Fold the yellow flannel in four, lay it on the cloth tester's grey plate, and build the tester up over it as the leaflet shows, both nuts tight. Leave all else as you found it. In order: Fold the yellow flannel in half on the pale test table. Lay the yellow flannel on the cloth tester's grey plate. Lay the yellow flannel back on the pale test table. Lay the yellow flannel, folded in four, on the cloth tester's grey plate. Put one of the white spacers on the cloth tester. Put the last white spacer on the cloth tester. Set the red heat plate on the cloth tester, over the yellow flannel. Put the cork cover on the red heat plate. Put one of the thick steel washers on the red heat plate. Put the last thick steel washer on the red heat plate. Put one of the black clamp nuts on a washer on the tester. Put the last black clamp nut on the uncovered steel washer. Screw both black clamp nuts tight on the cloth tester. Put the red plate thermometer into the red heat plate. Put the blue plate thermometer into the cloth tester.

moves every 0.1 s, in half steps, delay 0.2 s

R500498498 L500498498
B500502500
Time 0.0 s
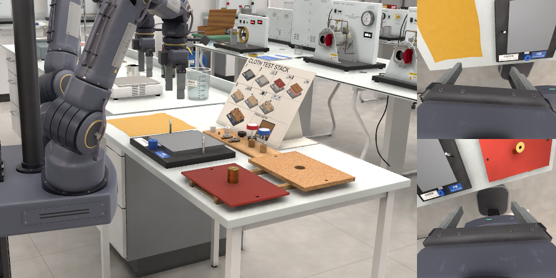C517 R477589645500600500533500406110e456511571 L444593748500600500533500406110e394514691

B502508502
R498500498 B504517504
B506526506
B507533507
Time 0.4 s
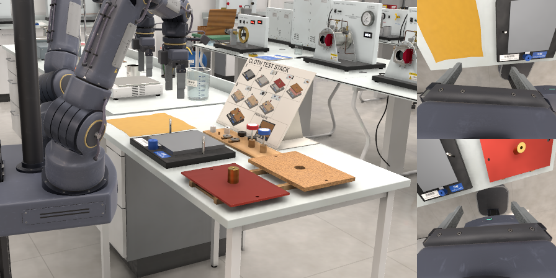C517 R476589647500600500534500406110e456511573 L444593750500600500534500406110e394514693

B508541509
B510547510
B511552511
B512559513
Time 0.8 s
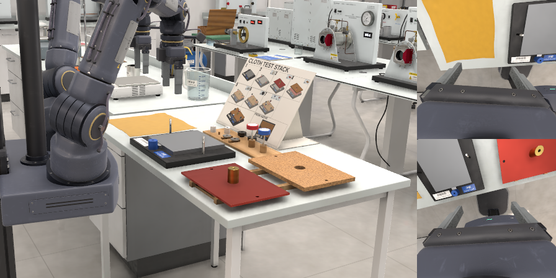C517 R473589665500600500536500407110e455512588 L438593768500600500536500407110e390514707

B513563514
B514565514
R499498496 B514568514
B514569515
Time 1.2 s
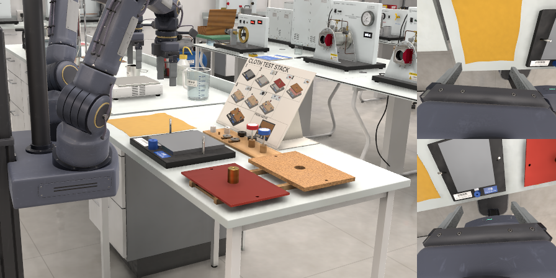C517 R467589694500600500540500408110e452511615 L428593795500600500540500408110e383514732

L497498496 B514570515
B515570515
B514566514
B513562514
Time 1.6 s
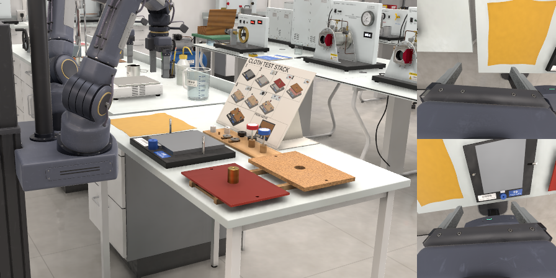C517 R458589727500600500544500410110e447511648 L414593827500600500544500410110e372514761

B512559513
B511554512
B510549511
B509541509
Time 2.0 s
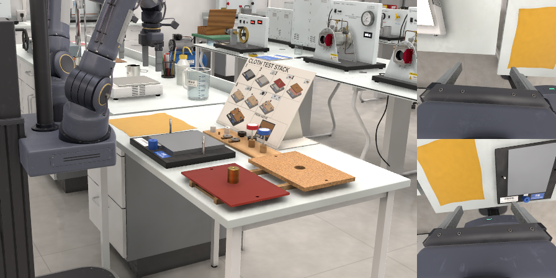C517 R449589756500600500547500412110e441511677 L401593854500600500547500412110e361514787

B508534507
B506527506
B504519504
B502510502
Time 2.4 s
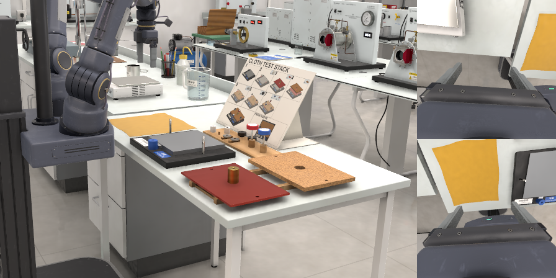C517 R442589776500600500550500413110e436511698 L392593872500600500549500413110e353514805

hold
hold
hold
hold
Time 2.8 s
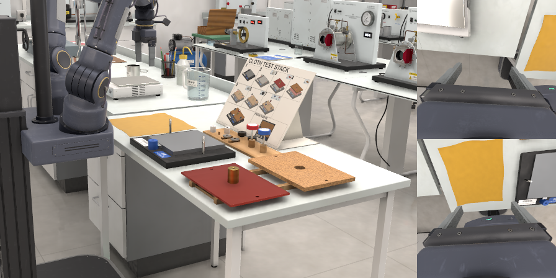C517 R441589779500600500550500413110e434511703 L390593876500600500550500413110e351514810

R502510498500492500460 L506508489500508500460
R507520495500482500460 L515518473500518500460
R511532492500472500460 L525528461500528500460
R512540490500464500500 L530536454500534500500
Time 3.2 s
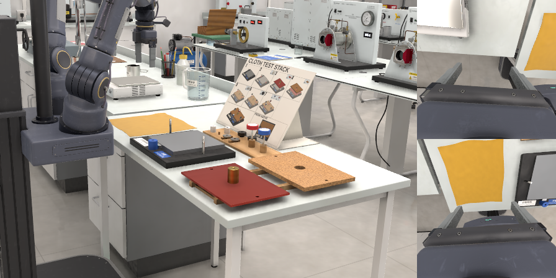C517 R441591779500600500553500415110e435512704 L391595874500600500546500411110e351514810

R513544492500462500460 L533538449500538500460
R513542492502462500460 L533538449500538500460
R513542492502462500469 L532538451500538500471
R513540492500462500500 L530536454500538498500
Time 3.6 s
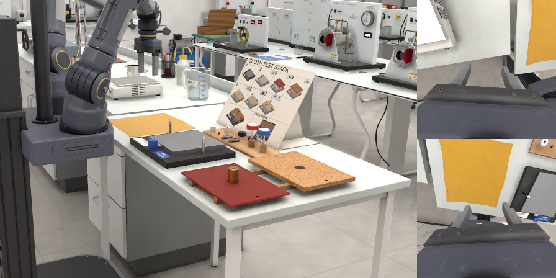C517 R444599778500600499573500432069e438513705 L398602865500600500522500402061e351513809

R513540492500460500500 L530536454500538498500
R513540492500462500500 L530536454500536500500
R513540492500462500500 L532536453502538500500
R513540492500462500500 L530536454502538500500
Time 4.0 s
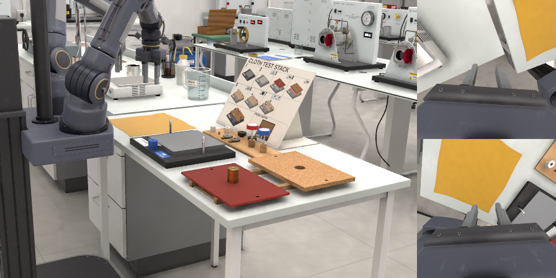C517 R447608777500600500590500456039e442516706 L404611855500600499494499400040e353514810

R513538492502462500500 L528536454500538500500
R511540492502460500500 L530534454500538500500
R513538494500462500500 L528534456500536498500
R513540492500462500500 L530536454500536498500
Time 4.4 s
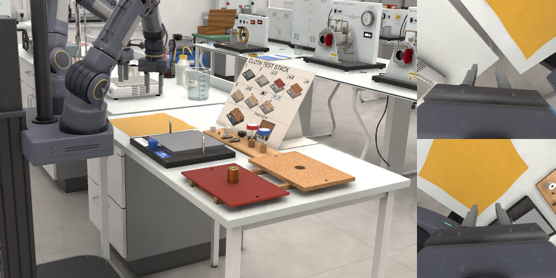C517 R450617775500600500599500484039e447519707 L411619846500600500466500406040e356515812

R511540492500462500500 L530536454500536500500
R513540492500462500500 L530536454500538500500
R513540494502462500500 L530536454500538500500
R513542492502462500500 L532538451500538500500
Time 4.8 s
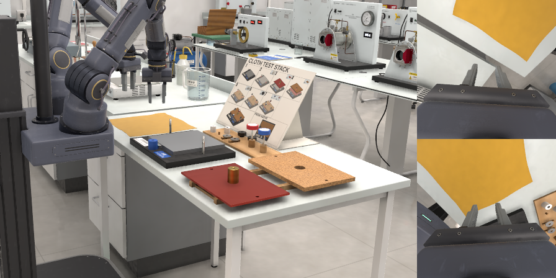C517 R453626774500600500599500513039e452523709 L418627836500600500442500419040e361517815

R513542492500464498500 L532538451500536500500
R513540494500464498500 L530536454500534500500
R511534494500470500500 L525530461500528498500
R507522495500480500500 L517522472500520498500
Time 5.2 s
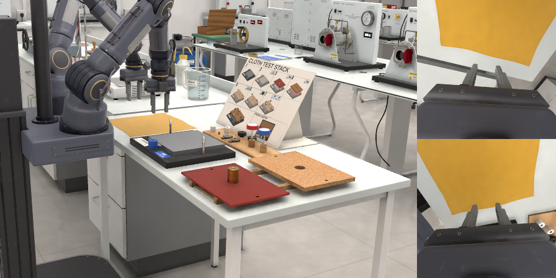C517 R456636773500600500592500540039e457527711 L425636826500600500421500438040e369520819

R501510496 L507510484
hold
R500500498500500500500 L498498498500500500500
R500498498 L498498500
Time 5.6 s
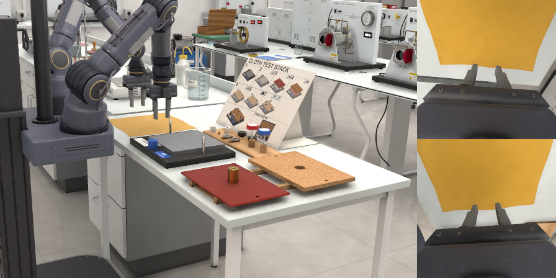C517 R457640772500600500586500551039e460531713 L428640821500600500414500448040e375523821

hold
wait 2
L499498496
R499498496
hold
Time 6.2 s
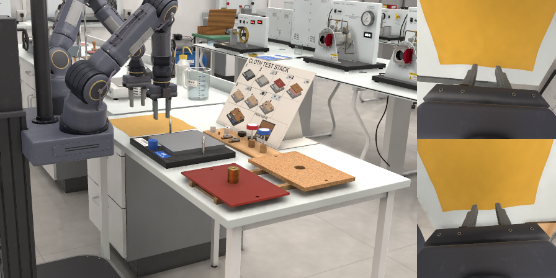C517 R457640772500600499586500551039e460531713 L428640821500600500414500448040e375523821

hold
R498498498 L498498498
hold
R500508498 L500508498
R503528495502500500500 L501528496
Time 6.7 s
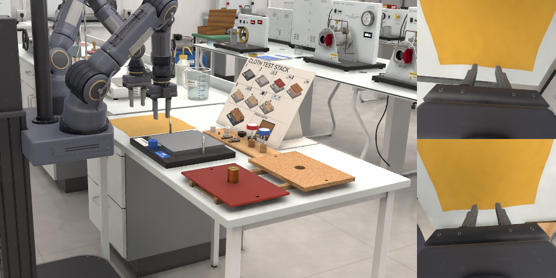C517 R457640772500600499586500551039e460530713 L428640821500600500414500448040e375523820

R503544493 L501542496502500500500
R503546493502498500500 L501544494
R501540496 L501538494
R502528498 L499528496
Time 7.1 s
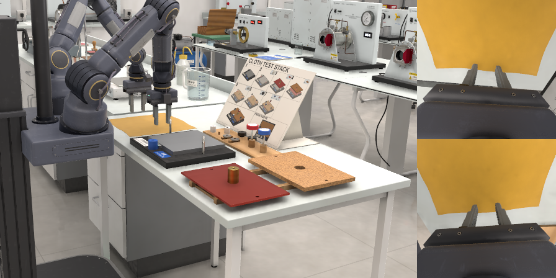C517 R458647771500600500586500551039e461533715 L428647821500600500414500448040e379525822

R500518498 L498518498
hold
hold
hold
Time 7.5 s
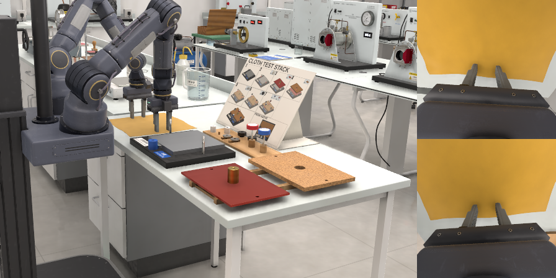C517 R458652771500600501585499552039e463536718 L428652820500600500414500448040e384529823

hold
R498502498500500500490 L500502498500500500490
R498504498500500500490 L500502498500500500490
R498504500500500500490 L498504500500500500490
L496504503500500500490
R496504503500500500490 L496502503500500500490
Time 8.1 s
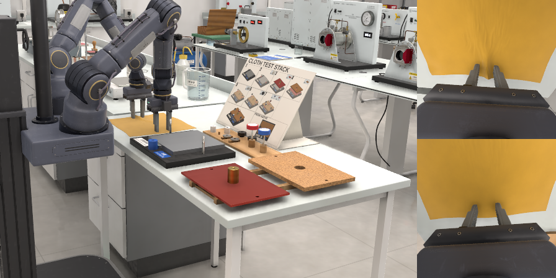C517 R458652771500600501585500552039e463536718 L428652820500600500414500448030e384529823

R496504503500500500490 L496502503500500500490
R496504501500500500490 L496504503
R498504498500500500490 L496504501500500500490
R498504498500500500492 L498502500500500500490
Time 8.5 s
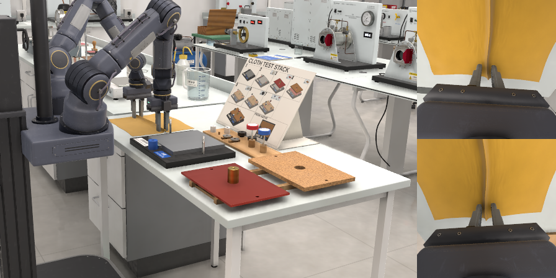C517 R458652772500600500585500552015e463536718 L428652821500600500414500449020e384529824

R500504498500500500495 L498502498500500500495
L498504498500498500495
R500502498 L498502498
R500494498 L498494498
